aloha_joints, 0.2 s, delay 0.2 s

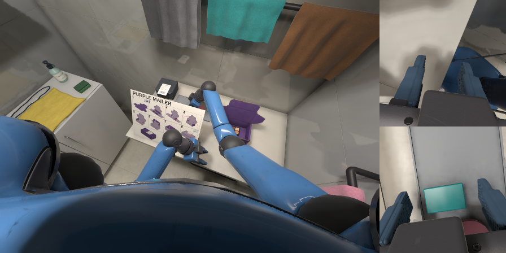R joints -22 35 62 23 -82 -57, 617 93 39, 9 45 -89, 98 -20 -1, 90. L joints -28 -16 135 33 -98 -49, 288 -30 98, 0 -61 -79, -100 -3 1, 46. Torso joints 709. Base. Camera 94 10 756, 47 7 -88, 15 -99 0
[-0.490, -0.271, 2.350, 0.570, -1.704, -0.862, 0.49, -0.382, 0.611, 1.079, 0.398, -1.432, -0.992, 0.96, 0.709, 0.000, 0.000, 0.000]

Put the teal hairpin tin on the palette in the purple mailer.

[-0.491, -0.270, 2.350, 0.570, -1.704, -0.862, 0.49, -0.387, 0.610, 1.049, 0.391, -1.398, -1.003, 0.89, 0.709, 0.000, 0.000, 0.000]
